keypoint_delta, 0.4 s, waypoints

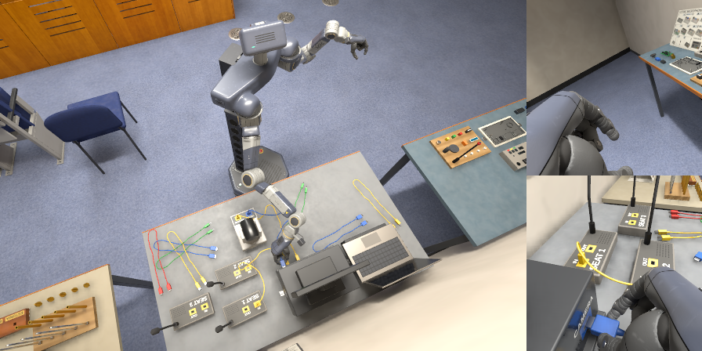R 92 1351 174, 19 81 -55, -94 0 -33, 6, tips 16 32 124, 16 62 125, 6 45 63, -10 43 55, -22 42 51. L 539 1047 1232, 43 88 -19, -87 34 -36, 19, tips 15 -23 124, 15 -71 126, 6 -44 74, -10 -40 66, -21 -39 60. Base. Camera 1477, 0 90 43, 100 0 0

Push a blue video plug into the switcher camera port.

R498500504494499497507499501t503522492i503479492m500500500r500500500l501499501 L500500499504498502497501499t501499500i500501500m500500500r500499500l500500499 B500500499
